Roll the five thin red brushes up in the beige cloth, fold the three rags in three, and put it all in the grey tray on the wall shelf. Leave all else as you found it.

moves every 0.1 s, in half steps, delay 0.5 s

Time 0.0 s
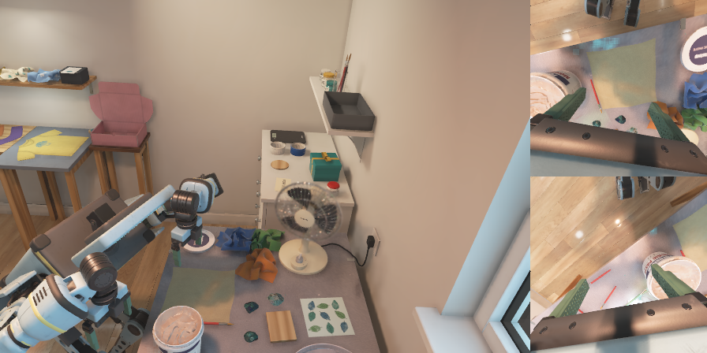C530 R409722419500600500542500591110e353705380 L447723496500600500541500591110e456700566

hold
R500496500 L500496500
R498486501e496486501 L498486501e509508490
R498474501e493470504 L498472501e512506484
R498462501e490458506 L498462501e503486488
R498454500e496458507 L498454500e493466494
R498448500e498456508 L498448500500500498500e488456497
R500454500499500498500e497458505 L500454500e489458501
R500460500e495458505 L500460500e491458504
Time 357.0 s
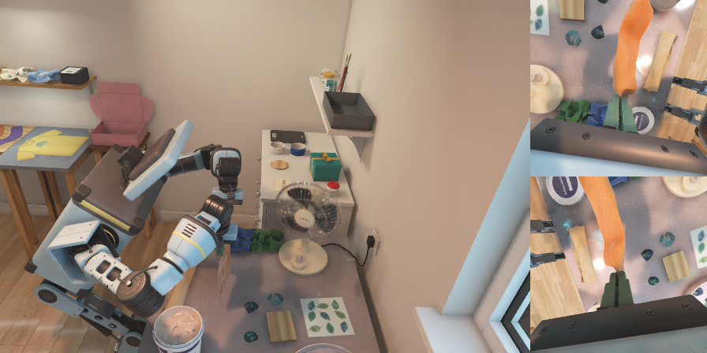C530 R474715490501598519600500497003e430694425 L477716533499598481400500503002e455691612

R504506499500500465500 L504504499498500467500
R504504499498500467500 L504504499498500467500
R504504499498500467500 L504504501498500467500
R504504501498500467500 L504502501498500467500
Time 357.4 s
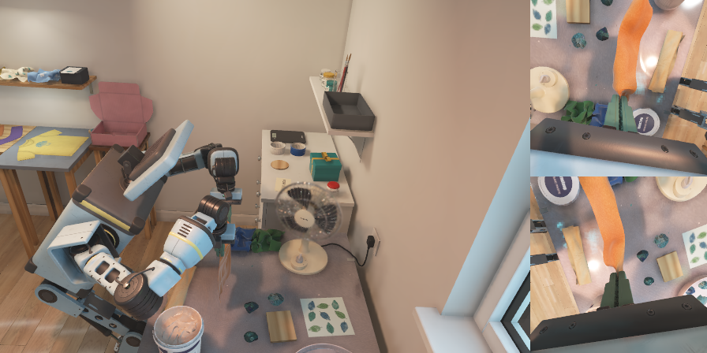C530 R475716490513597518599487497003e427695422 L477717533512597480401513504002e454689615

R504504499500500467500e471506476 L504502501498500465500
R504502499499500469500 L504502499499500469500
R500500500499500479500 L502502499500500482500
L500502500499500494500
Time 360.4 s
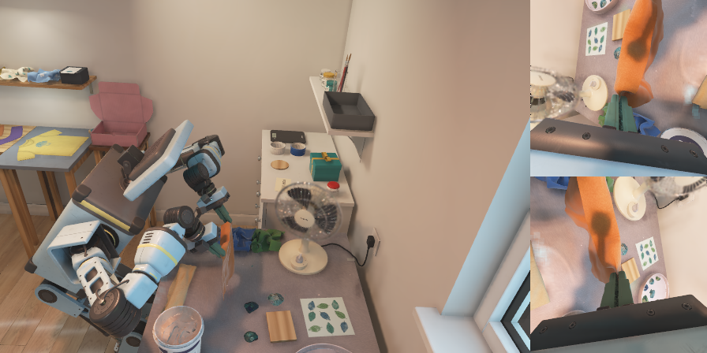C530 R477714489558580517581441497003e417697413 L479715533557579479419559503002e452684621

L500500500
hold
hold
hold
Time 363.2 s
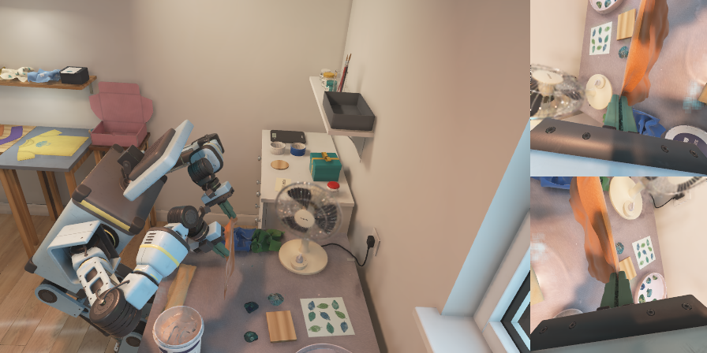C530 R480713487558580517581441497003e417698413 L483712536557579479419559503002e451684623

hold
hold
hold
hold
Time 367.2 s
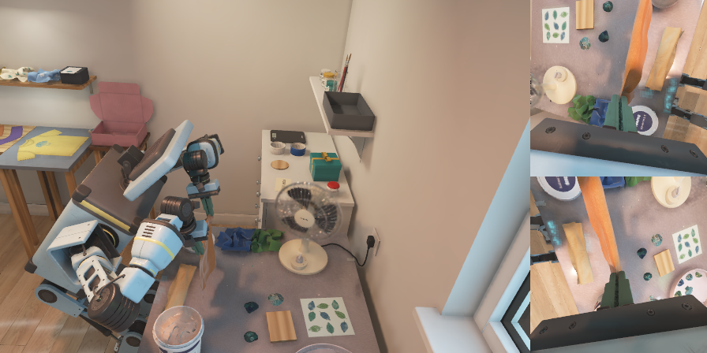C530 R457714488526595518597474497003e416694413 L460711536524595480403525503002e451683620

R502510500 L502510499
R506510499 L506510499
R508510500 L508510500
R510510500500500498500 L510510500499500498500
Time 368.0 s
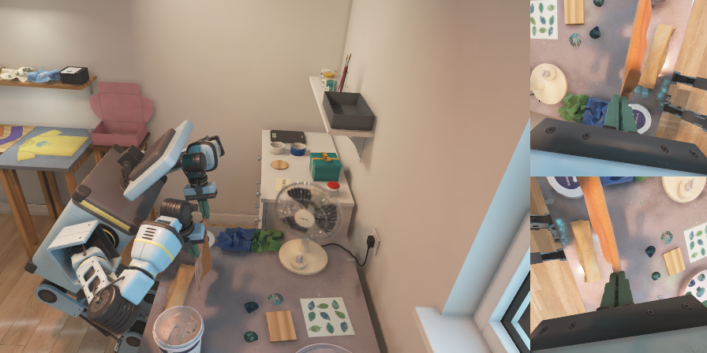C530 R455717488521596518598479497003e416696413 L458715536520596481402521503002e452685620

R519514498501500496500 L519512498499500496500
R519514498499500494500 L521514499499500494500
R521516499499500494500 L521516499499500494500
R523518499499500494500 L521518499499500494500
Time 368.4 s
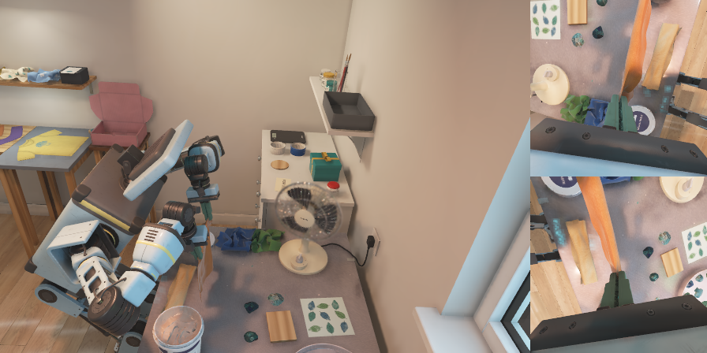C530 R458719488523596518597477497003e417697413 L461717536522596481403523503002e452685620

R523518499499500494500 L523518499499500494500
R523518499499500494500 L523516499499500494500
R523518499499500494500 L523516499499500494500
R523518499499500494500 L523518499499500494500
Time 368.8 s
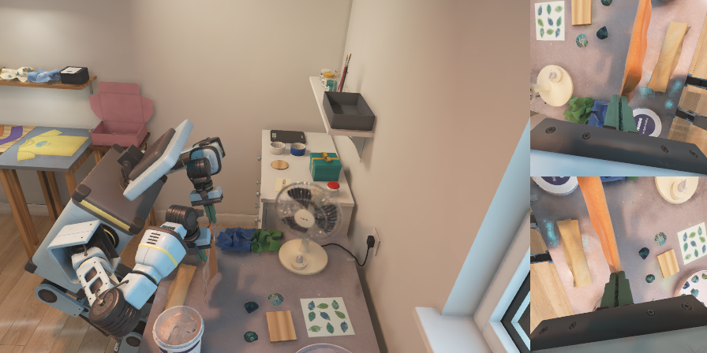C530 R462722488527595518596473497003e417699413 L465720536526595480404527503002e453687621

R521518499501500494500 L523520499
R521520499501500494500 L523520499499500494500
R523522498499500494500 L523522499499500494500
R521522497499500496500e500504500 L523522499499500494500
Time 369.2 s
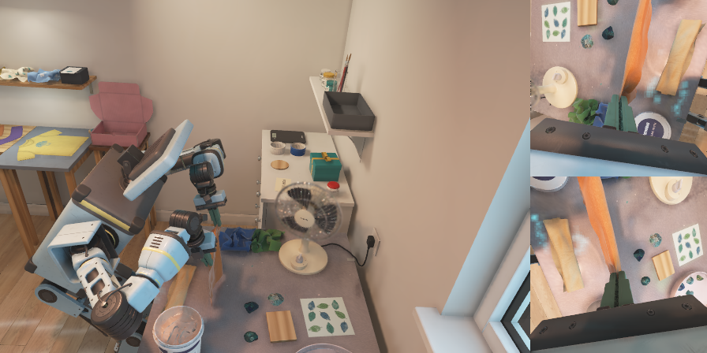C530 R467726488531593518595469497003e418701413 L470723536530593480405531503002e454689622

R521522499499500494500 L523520499499500494500
R521520499499500494500 L521520499499500494500
R521522499499500494500 L521522499499500494500
R523522499499500494500 L521522499501500494500
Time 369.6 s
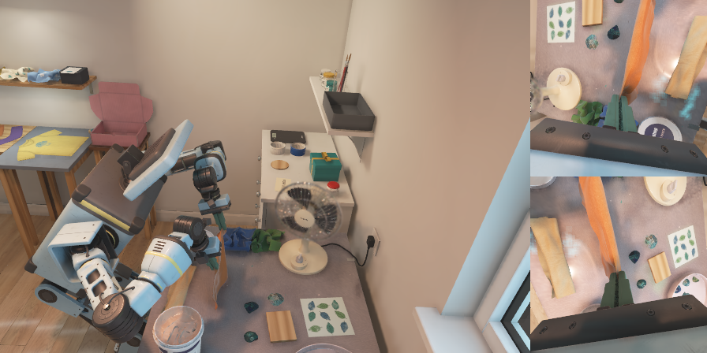C530 R472731488535592518594465497003e418703413 L475728536534592480406535503002e454692622

R523522499499500494500 L521522499501500496500
R519520498 L521520499499500496500
R513512499501500496500 L512512501499500496500
L504504501
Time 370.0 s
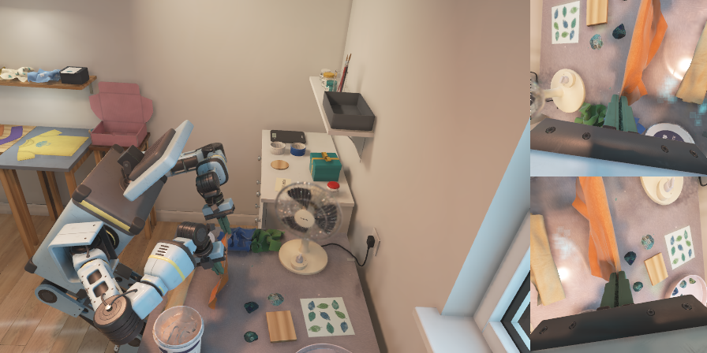C530 R477735487539590518592461497003e419705413 L479733535538590479408539503002e455695622

hold
hold
hold
hold
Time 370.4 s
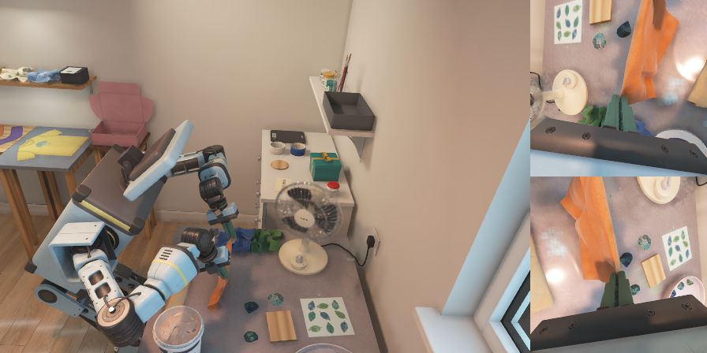C530 R481739487542589518591458497003e419707413 L483737535541589479409542503002e455697622

hold
hold
hold
hold
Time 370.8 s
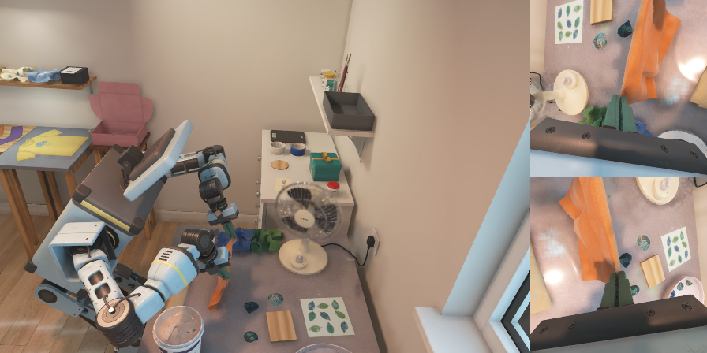C530 R481739487542589518591458497003e419707413 L483737535541589479409542503002e455697622

R501482504500500502500 L501482504
R502464507 L504464507500500502500
R504458509500500502500 L506456510
R508460510 L506458510501500502500
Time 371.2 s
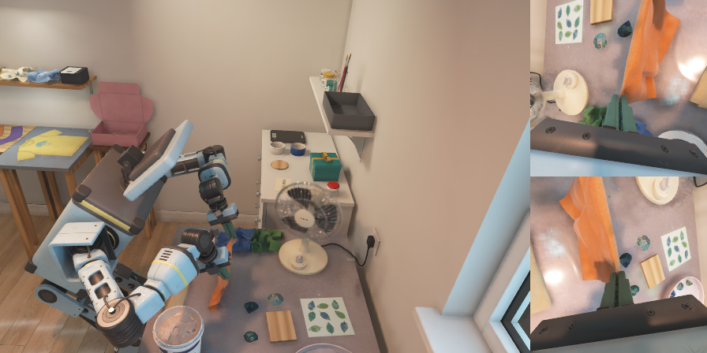C530 R481739487542589518591458497003e419707413 L483737535541589479409542503002e455697622

R509462513500500502500 L508462510501500502500e493476504
R509466513499500504500 L509464513501500504500
R511466513501500504500 L511466515499500504500
R513468514 L513468515499500504500
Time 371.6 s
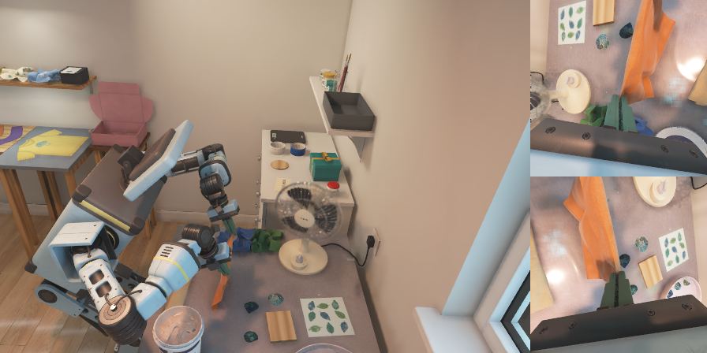C530 R481733489541589518591459497003e421705414 L484731537540589479409541503002e455695623

R513468515500500502500e516474520 L513468515
R513468515499500504500 L513468515501500502500
R513470515 L513472515501500504500
R513476514501500502500 L513476514
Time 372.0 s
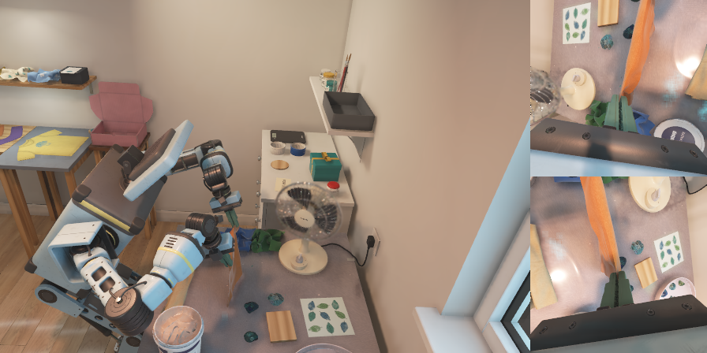C530 R483725491539590518592461497003e425701418 L486723539537590480408539503002e453691624

R516480512500502502500 L515480514500500502500
R516484512500500502500 L516484512
R516490512500500502500 L516488512500500502500
R516492510 L516492510
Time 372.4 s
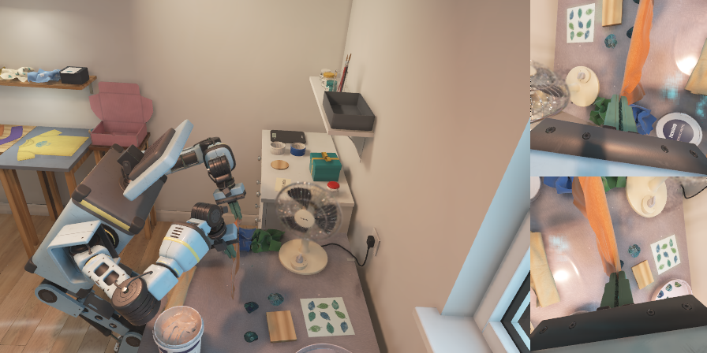C530 R486719495537591518593463497003e429696423 L488716542535591480407536503002e452688625

R516494510 L516494510
R515496508 L514496510
R511498505500500502500 L511496507
R509498504 L508498502
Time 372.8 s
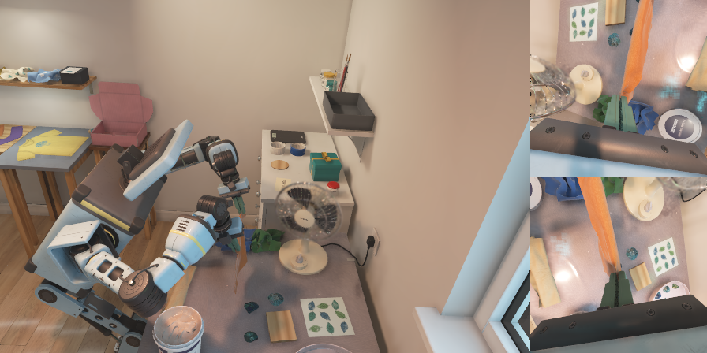C530 R489715497535592518594465497003e432694427 L492713545534592479406535503002e452687626

R506498501 L506498499
R504500499 L504500501
L502500500
hold
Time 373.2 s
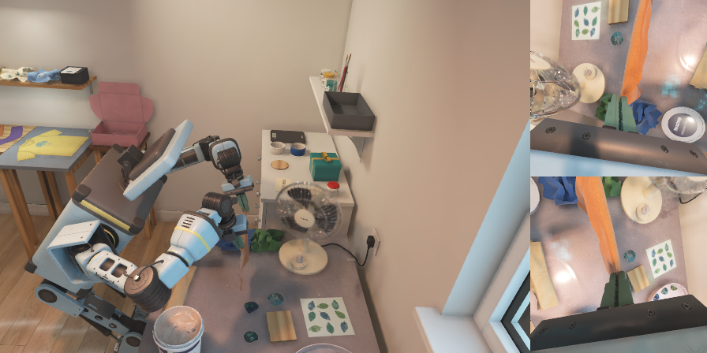C530 R492714499534592518594466497003e434693430 L495711547533592479406535503002e452688626

L500500500500500502500
L500500500
hold
hold
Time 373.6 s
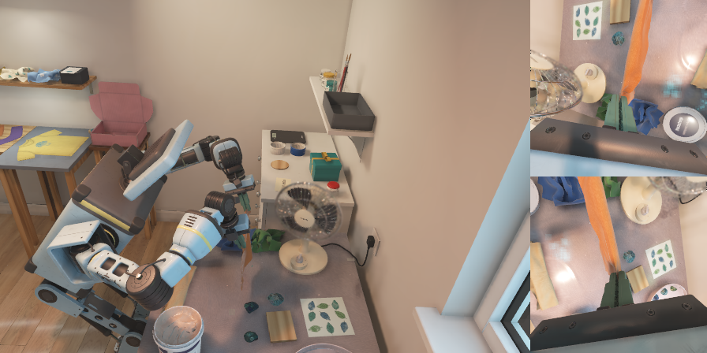C530 R493714499534592518594466497003e435693430 L496711547533592479406535503002e452688626

hold
hold
hold
R461500501501500504500 L460500503501500504500
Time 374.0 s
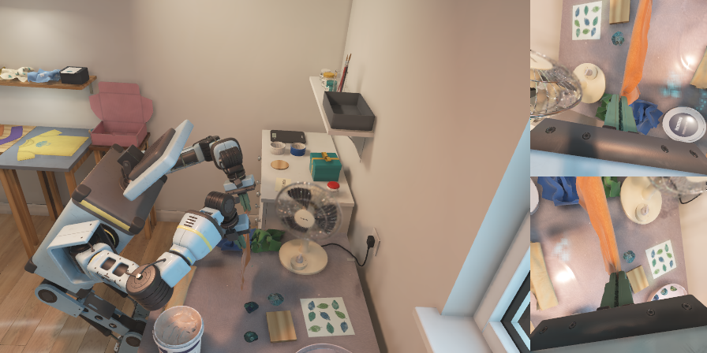C530 R493714499534592518594466497003e435693430 L496711547533592479406534503002e452688626

R419498503501500506500 L419500503502500509500
R400496504500500508500 L400496504502500509500
R413500503500500510500 L415500504500500508500
R485510501501500506500e495500495 L485512501
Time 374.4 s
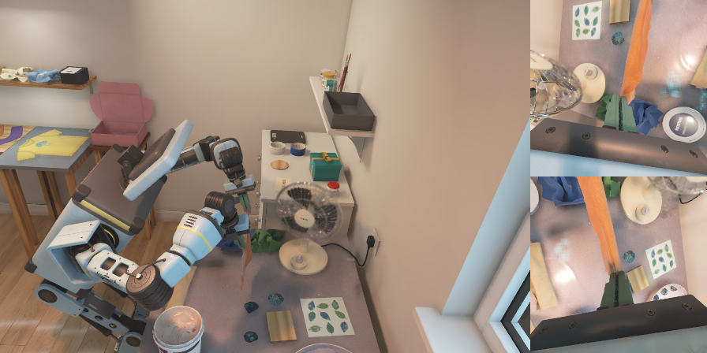C530 R493714499534592518594466497003e435693430 L496711547533592479406534503002e452688626

R560524498500500500500e514508512 L560524498500500500500e506512491
R593546498499500494500e521520515 L594546496499500494500
R589566497499500487500 L589564497499500487500
R577578496500500482500 L577576496500500484500
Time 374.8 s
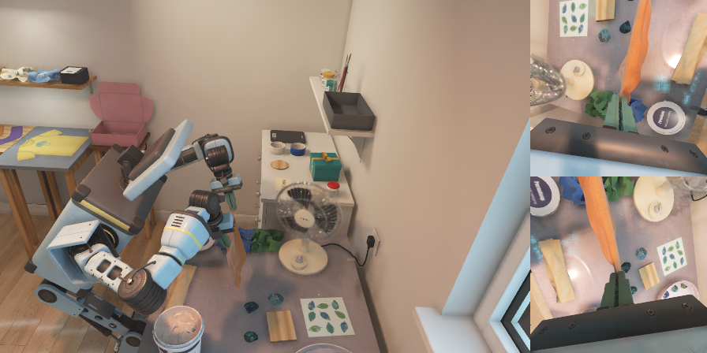C530 R475714500529594518596471497003e430693425 L478711548528594480404529503002e450686630

R567582496499500479500 L569580496499500479500
R559570496498500481500 L558570498498500481500
R548552499499500485500 L548554499500500484500
R533530500500500490500 L533532500499500487500
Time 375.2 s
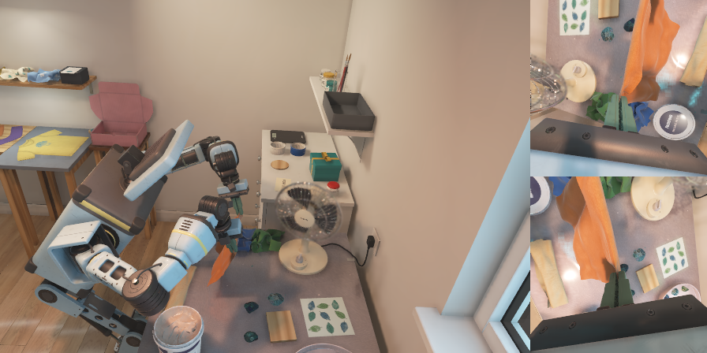C530 R490723499532593518595468497003e434697428 L493720547531593480405532503002e453691628

R519514498500500492500 L519514498
R509504498 L508504500
L504500501500500498500
L500500500
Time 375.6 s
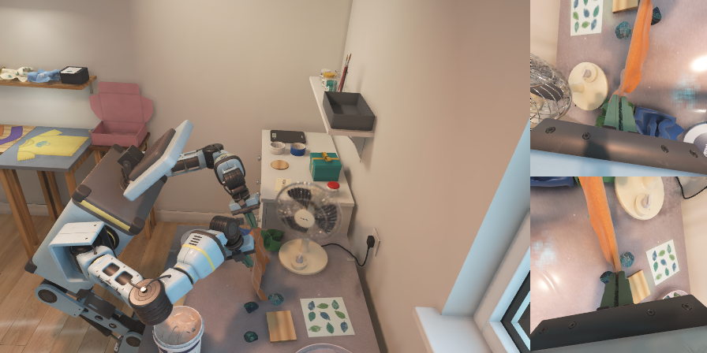C530 R503737499543588517590456497003e435705428 L506735547542588480410544503002e455700628

hold
hold
hold
hold
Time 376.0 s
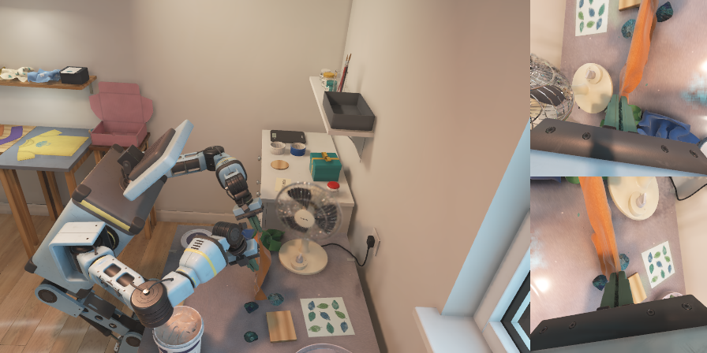C530 R506739499547587517588453497003e435707428 L508737547545587479412547503002e455701628

hold
hold
hold
hold
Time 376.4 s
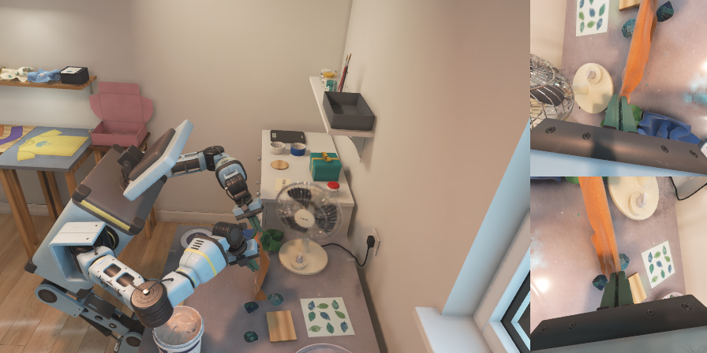C530 R506739499547587517588453497003e435707428 L508737547545587479412547503002e455701628

hold
hold
hold
hold
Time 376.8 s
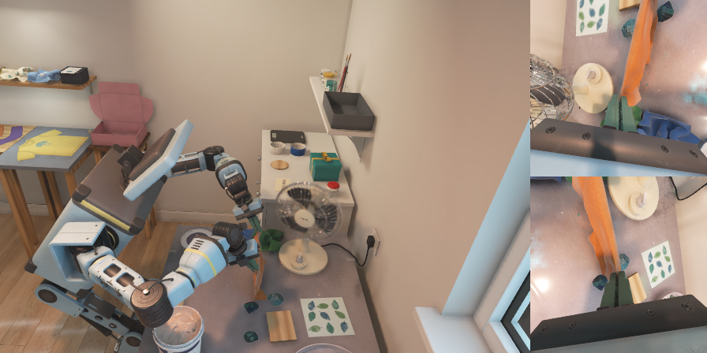C530 R506739499547587517588453497003e435707428 L508737547545587479412547503002e455701628

hold
hold
hold
hold
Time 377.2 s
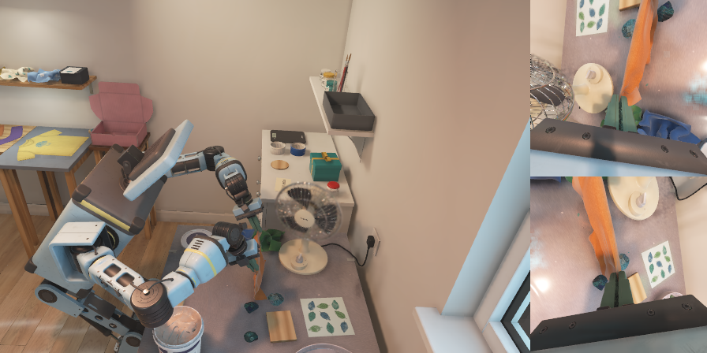C530 R506739499547587517588453497003e435707428 L508737547545587479412547503002e455701628

R498482500500500502500 L498484500500500502500
R494464499 L494468499501500504500
R490458498499500504500 L490460498501500504500
R488460497501500504500 L489464495501500504500
R486466497501500506500 L486468497501500506500
R485468494500500508500 L483472494501500506500
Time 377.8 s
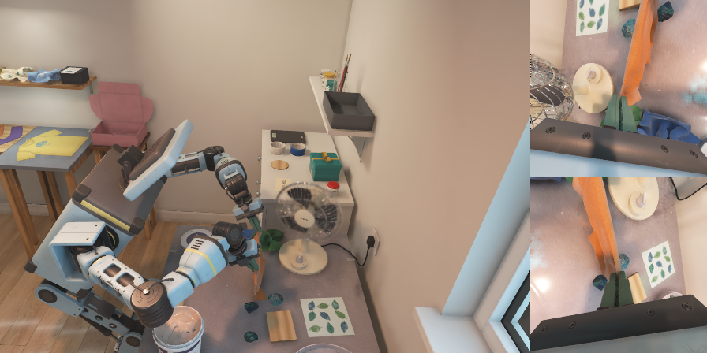C530 R506739499546587517589454497003e436706428 L508736547545587479412547503002e455701628

R481472493500500508500 L481474493500500508500
R477476492500500508500 L479474493500500508500
R475478492500500508500 L477478494500500508500
R475480492500500508500e491486494 L473482493501500506500
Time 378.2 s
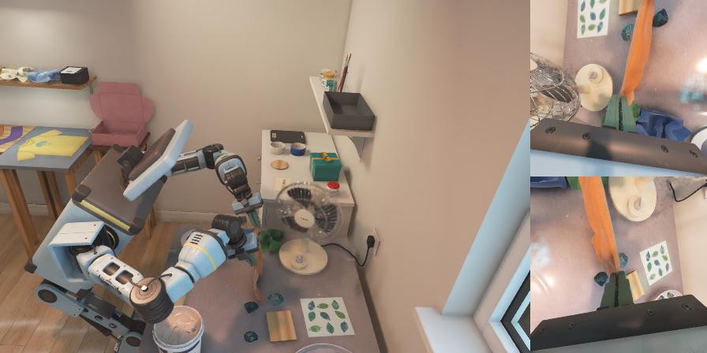C530 R503730498544588518590456497003e435702429 L506728546542588480410543503002e454697626

R473488491501500506500e486486488 L471486491501500506500
R471494491501500506500 L470492488501500506500
R470498488501500506500 L469498490501500506500
R468500488501500506500 L467502490501500506500
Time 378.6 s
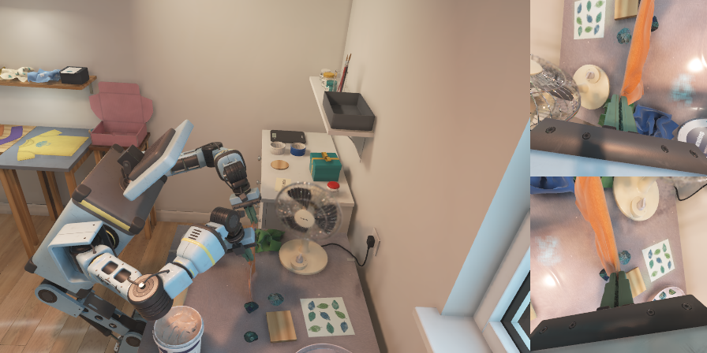C530 R499725497538591518592462497003e434699428 L502723545537591480408538503002e454694624

R466502489501500506500 L467502490501500506500
R468502488499500506500 L468502488501500506500
R468502488501500506500 L467502490499500506500
R468502488501500506500 L467502490499500506500
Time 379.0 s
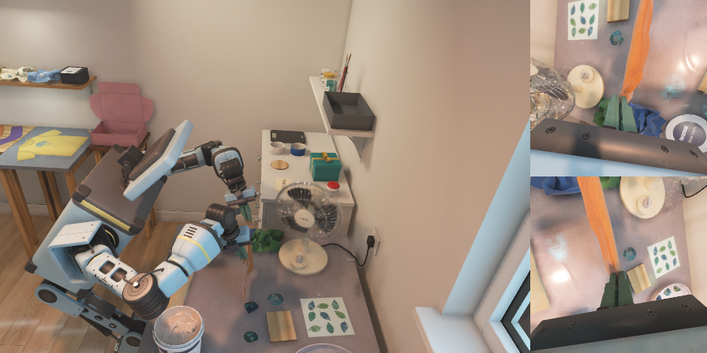C530 R493722495534592518594466497003e432698426 L496720543533592480406534503002e454692623

R468502488501500506500 L469502490501500506500
R469502490501500506500 L469502490501500506500e499492494
R473502491 L473502491501500506500e499494496
R477502492499500504500 L477502494501500506500e499494496
